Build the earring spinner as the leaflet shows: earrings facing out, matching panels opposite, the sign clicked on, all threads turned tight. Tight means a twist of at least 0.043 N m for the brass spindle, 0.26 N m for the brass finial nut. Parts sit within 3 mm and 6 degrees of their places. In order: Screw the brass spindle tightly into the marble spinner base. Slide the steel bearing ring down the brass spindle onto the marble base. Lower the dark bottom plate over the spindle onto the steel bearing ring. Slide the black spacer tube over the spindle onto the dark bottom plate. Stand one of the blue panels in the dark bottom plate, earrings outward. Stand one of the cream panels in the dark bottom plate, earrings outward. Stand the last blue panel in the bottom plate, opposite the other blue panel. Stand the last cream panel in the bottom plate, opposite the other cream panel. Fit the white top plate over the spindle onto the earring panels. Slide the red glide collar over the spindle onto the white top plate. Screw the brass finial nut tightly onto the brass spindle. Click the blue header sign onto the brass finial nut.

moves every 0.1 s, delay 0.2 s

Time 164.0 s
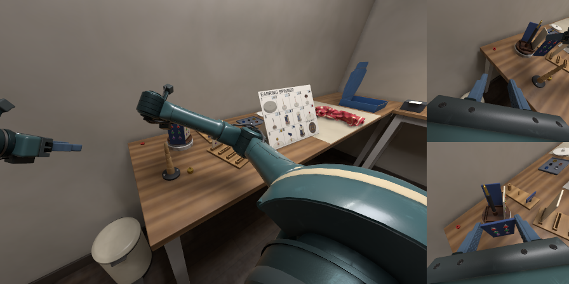C531 R458562394505558581600500494069e524558347 L389562344521556580597499475045e402568240 E455531

R491501523500507500500e478484495
R495502514500504500500e487492496
R498502506e495495499
Re499498500
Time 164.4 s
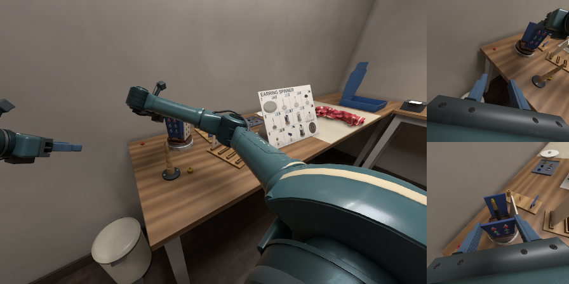C531 R452562408519558579597500477069e511547345 L389562344521556580597499475045e402568240 E455531

hold
R500500500499500501500
hold
hold
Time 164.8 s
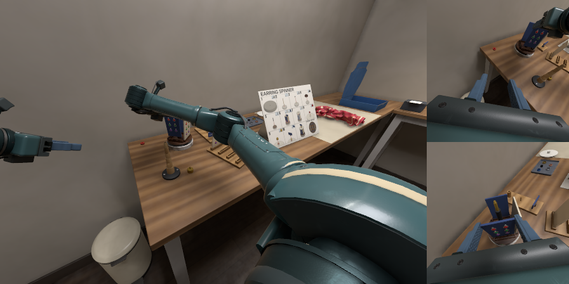C531 R451562409519558579597500476069e510546345 L389562344521556580597499475045e402568240 E455531

R500502500
R501504500499500500500
R501506500499501500500e500496501
R501507500499501500500e501494501
